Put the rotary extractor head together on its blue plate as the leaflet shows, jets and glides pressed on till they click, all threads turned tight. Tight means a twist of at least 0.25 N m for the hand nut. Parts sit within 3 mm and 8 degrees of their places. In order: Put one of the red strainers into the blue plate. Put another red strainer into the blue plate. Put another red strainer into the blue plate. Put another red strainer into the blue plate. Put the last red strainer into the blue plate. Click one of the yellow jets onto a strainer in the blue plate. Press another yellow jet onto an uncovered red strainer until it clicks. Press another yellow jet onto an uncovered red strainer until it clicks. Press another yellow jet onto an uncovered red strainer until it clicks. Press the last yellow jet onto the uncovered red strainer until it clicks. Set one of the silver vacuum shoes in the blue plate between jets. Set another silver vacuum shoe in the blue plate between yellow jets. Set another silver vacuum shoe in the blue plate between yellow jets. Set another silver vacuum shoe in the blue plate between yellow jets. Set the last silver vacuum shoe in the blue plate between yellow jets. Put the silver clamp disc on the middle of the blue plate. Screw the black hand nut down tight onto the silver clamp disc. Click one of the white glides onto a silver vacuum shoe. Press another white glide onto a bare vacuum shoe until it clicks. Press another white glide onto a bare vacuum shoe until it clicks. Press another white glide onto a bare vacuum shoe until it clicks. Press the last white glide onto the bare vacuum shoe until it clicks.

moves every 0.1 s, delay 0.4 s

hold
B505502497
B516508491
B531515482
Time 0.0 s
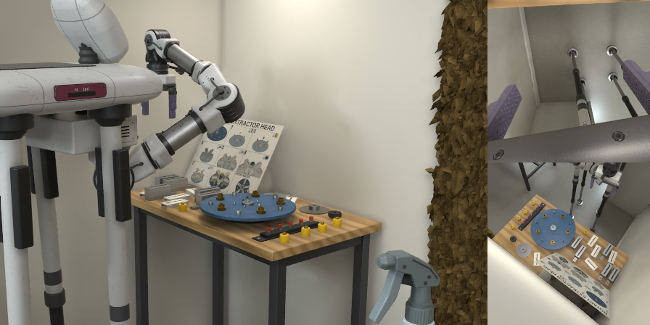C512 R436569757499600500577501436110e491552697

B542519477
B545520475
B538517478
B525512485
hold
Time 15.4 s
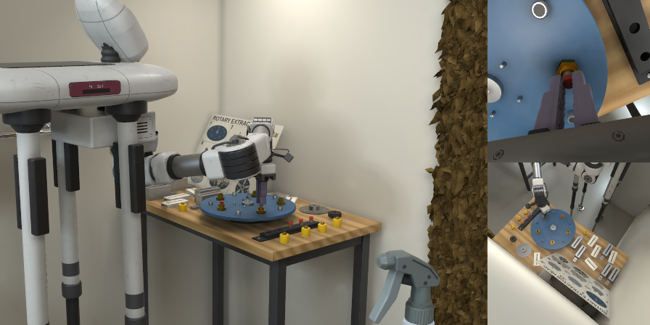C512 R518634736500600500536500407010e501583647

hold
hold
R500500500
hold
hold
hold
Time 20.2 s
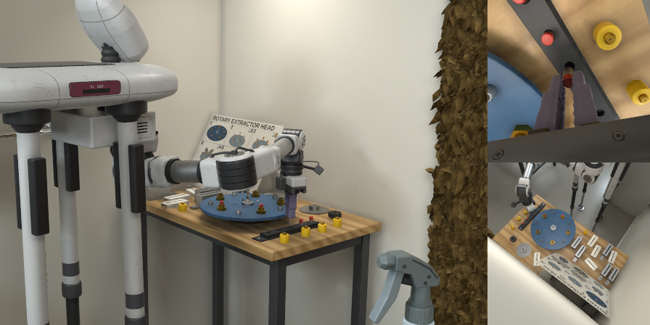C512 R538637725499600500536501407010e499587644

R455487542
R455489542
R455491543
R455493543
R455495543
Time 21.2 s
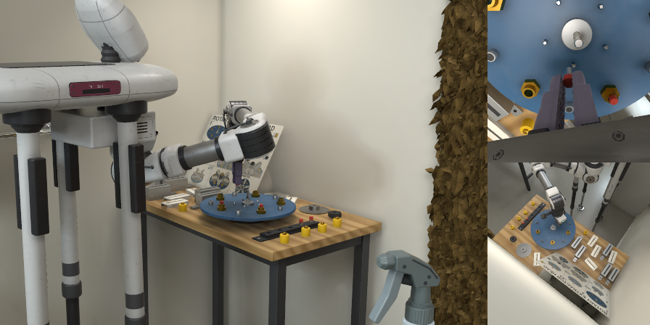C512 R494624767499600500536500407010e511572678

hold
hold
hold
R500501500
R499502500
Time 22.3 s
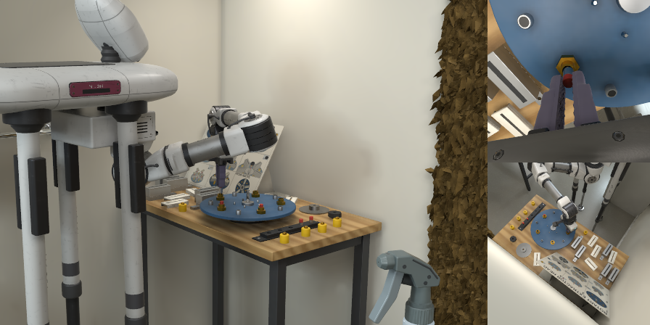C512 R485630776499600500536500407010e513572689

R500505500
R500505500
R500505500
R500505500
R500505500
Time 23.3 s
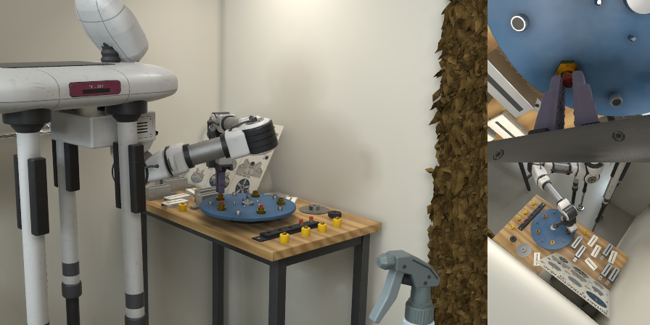C512 R485635776499600500536500407010e514574689

hold
hold
hold
R500500500500500500516
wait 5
R500496500
R501486500
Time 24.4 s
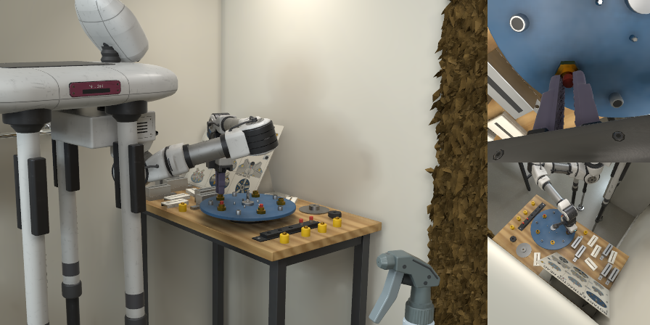C512 R484636776499600500536500407025e514574690

R507479495
R519480486
R532485476
R543492469
R549497465
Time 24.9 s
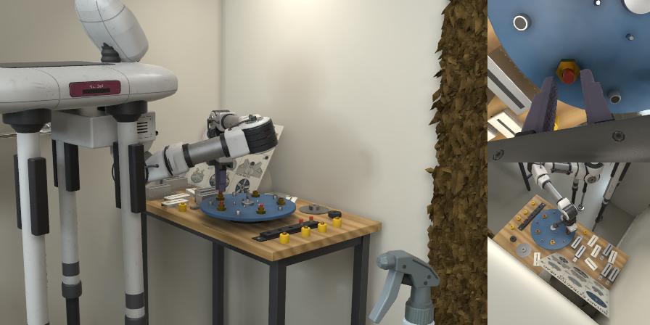C512 R485631775499600500536500407026e513572688

R551501463
R550503463
R550506463
R550508464
R550510464
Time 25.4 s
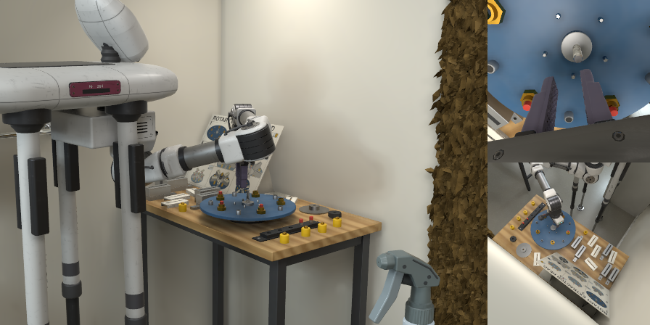C512 R507627759499600501536501407026e510576668

R550512464
R548515465
R543518469
R531520478
R519517487
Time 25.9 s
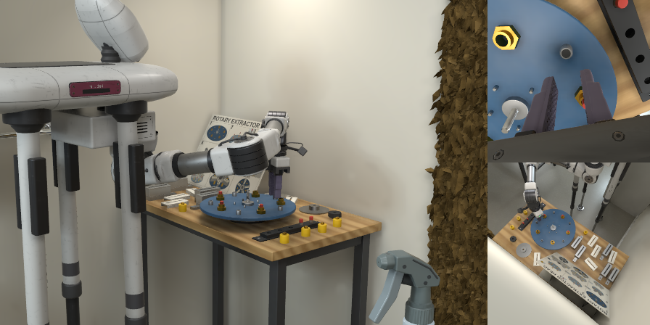C512 R534631740499600501536501407026e505583654

R508510495
R502503499
hold
hold
R500506503
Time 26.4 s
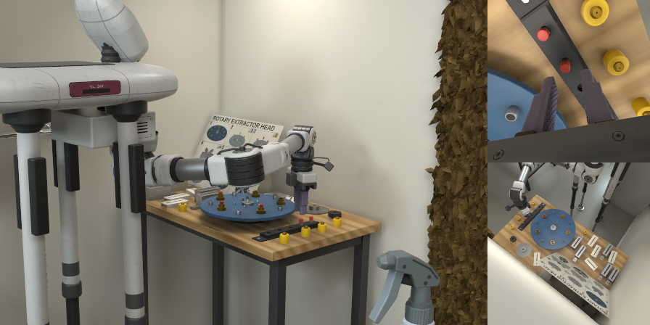C512 R548640729499600500536501407026e504588650

R501512505
R501516504
R500515502
R499509501
hold
R500500500
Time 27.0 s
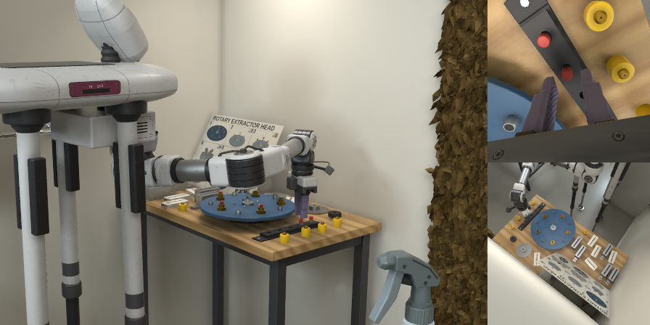C512 R548644731499600500536500407026e505590651

hold
R500500500500500500474
R500500500
hold
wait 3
R500498500
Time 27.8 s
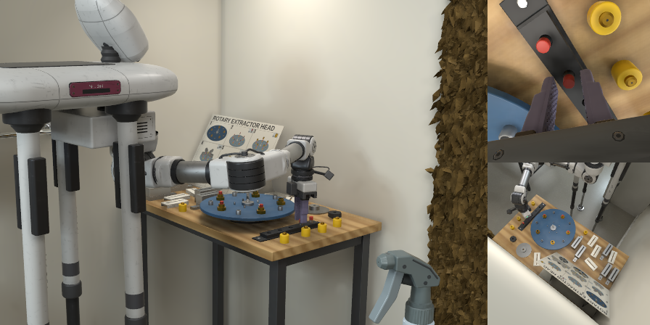C512 R548646731499600500536500407021e505591651

R500485500
R498472503
R490464516
R482464530
R475470543
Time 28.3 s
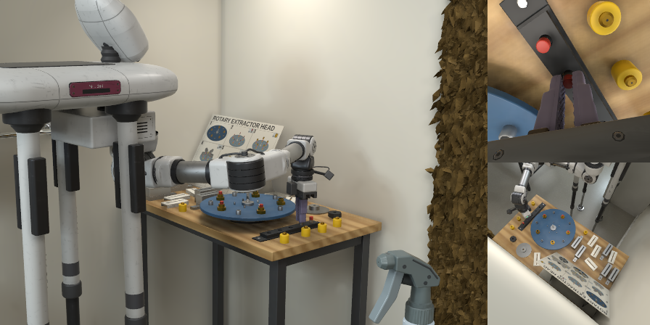C512 R548645731499600500536500407010e505590651

R470478550
R467485554
R467489555
R467493555
R467496555
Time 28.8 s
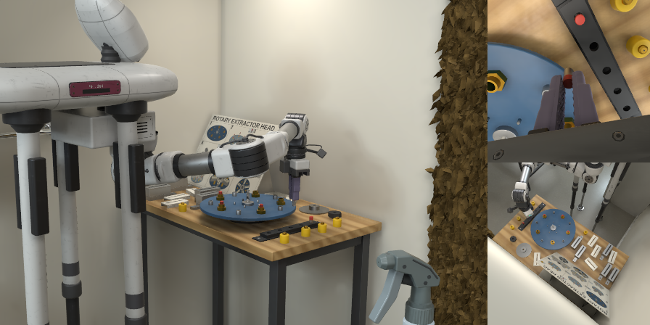C512 R540628745499600500536500407010e509580663

R468501554
R470505550
R478512536
R487516522
R495512509
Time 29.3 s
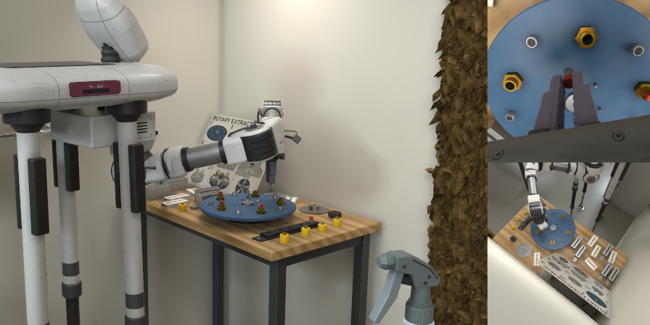C512 R522624774499600500536500407010e514576687

hold
hold
hold
R500500500
R500501500
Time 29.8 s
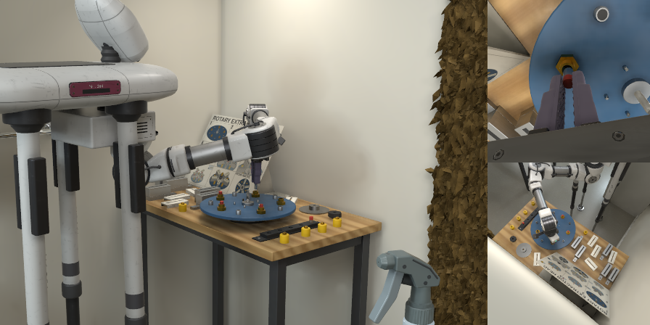C512 R514630787499600500536500407010e515578697

R500503500
R500505500
R499505500
R499505500
R500506500
R501506500
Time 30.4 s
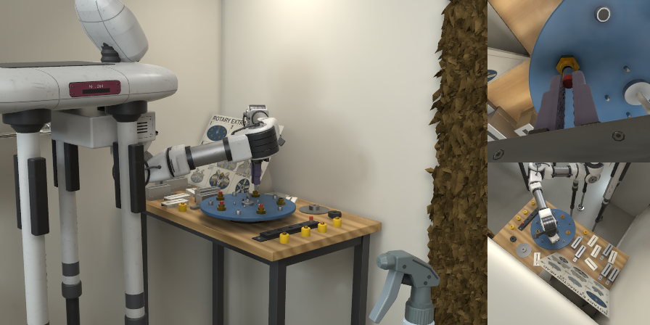C512 R514631787499600500536500407010e515579697

R500506500
R500505500
R500505500
R500505500
R500505500
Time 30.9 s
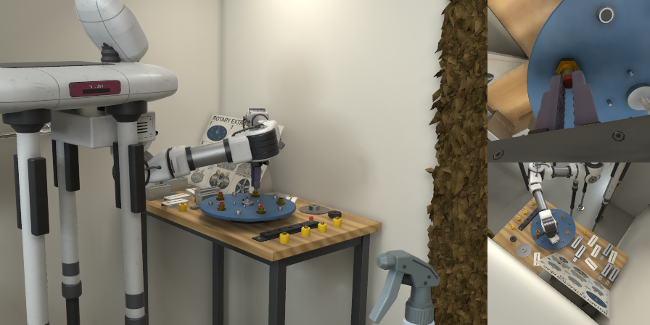C512 R514634787499600500536500407010e515580697

R500503500
hold
hold
R500500500500500500516
hold
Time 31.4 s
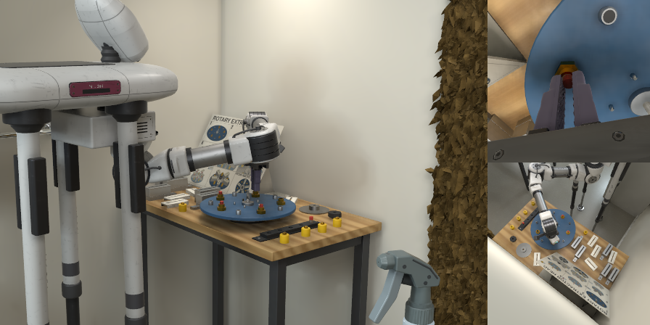C512 R514636787499600500536500407010e516581696

hold
hold
R500498499
R500488499
R503478496
R513477485
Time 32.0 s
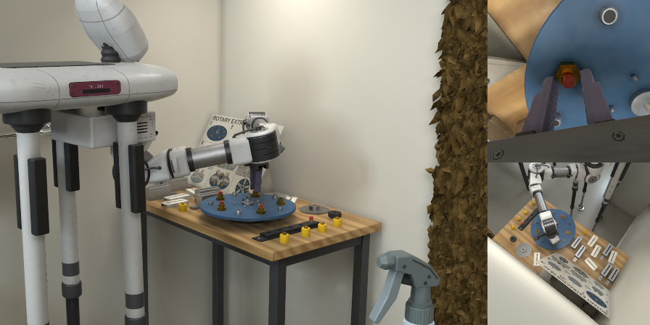C512 R514636787499600500536500407026e516581696

R524482471
R533488460
R538494454e494497459
R541499451e493500459
R542502450
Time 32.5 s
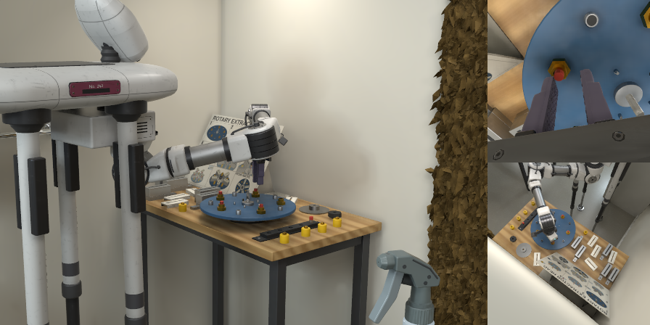C512 R519627781499600500536500407026e515578691

R541506450
R540510451
R539516453
R536521456
R527525468
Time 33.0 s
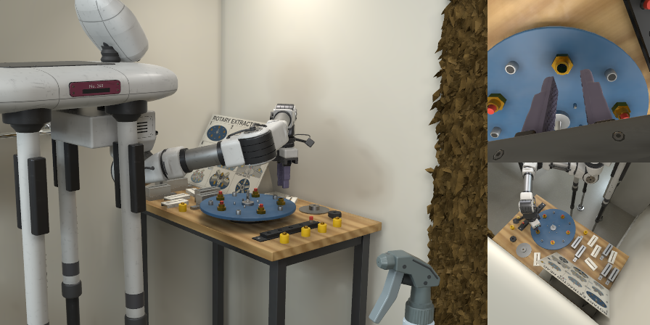C512 R540627756499600500536501407026e511579670

R516524481
R507516492
hold
hold
hold
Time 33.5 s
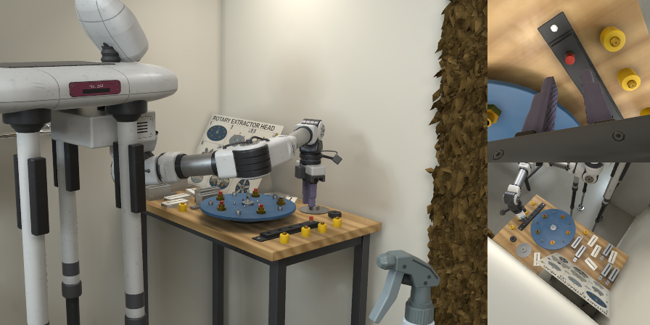C512 R556638737499600500536501407026e509586659

R500500500
R500501501
R500506504
R500512507
R501516505
R500515502
R500509500
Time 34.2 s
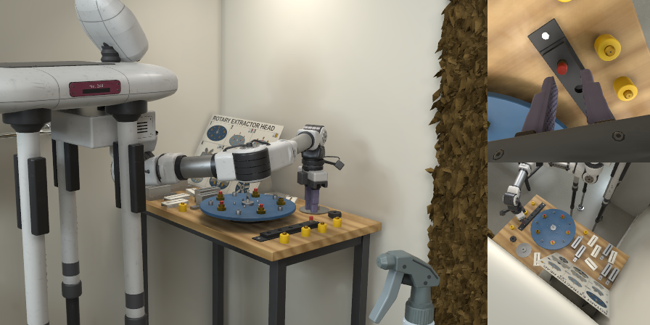C512 R556639736499600500536500407026e509587660

R500503500
hold
hold
R500500500500500500474
hold
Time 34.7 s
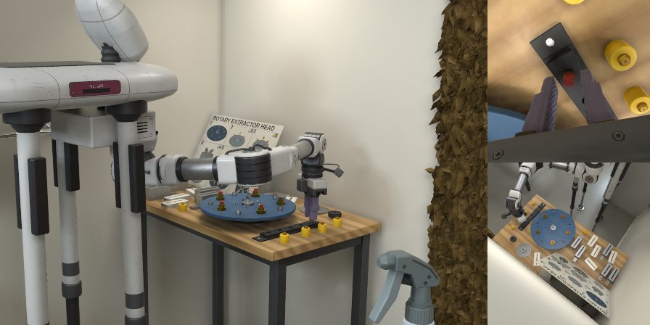C512 R556646738499600500536500407026e509590660

hold
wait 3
R500493500
R500481500
R495471505
R486467516
